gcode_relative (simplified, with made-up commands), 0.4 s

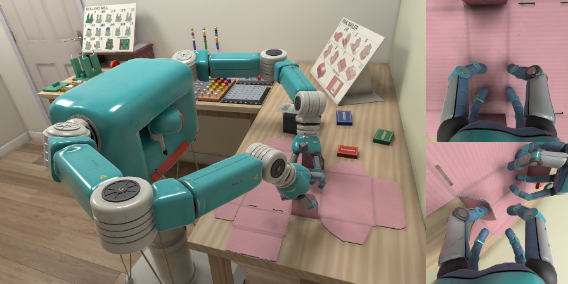R 555 -44 75, 33 57 -75, 77 29 56, 49, tips 0 -31 123, 31 0 124, 0 31 123, -31 0 123. L 523 71 24, 4 -37 -93, -66 -71 25, 51, tips 0 32 123, 31 0 123, 0 -33 123, -33 0 123. Base. Camera 647 -653 609, -42 74 -52, 90 43 -11

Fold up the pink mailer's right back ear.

T1 G91 G1 X-1.3 Y14.7 Z-26.3 A0.0 B0.0 C0.0 S53.6
T1 M100 (thumb) 0.0 -1.2 -0.2
T2 G91 G1 X0.0 Y0.0 Z0.0 A0.0 B0.0 C0.0 S69.2
T2 M100 (middle) 0.0 1.0 -0.2
T2 M100 (ring) 1.0 0.0 0.0
